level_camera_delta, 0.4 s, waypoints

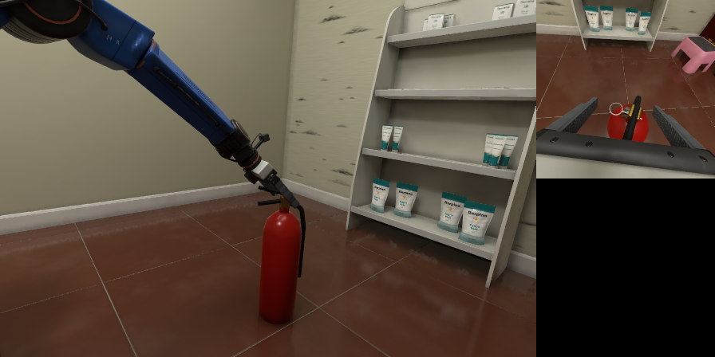R 70 281 934, 63 70 33, 47 0 -89, 126. Camera 710, 1 23 97, 100 -6 0

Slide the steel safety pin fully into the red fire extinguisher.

R497493498500500500502
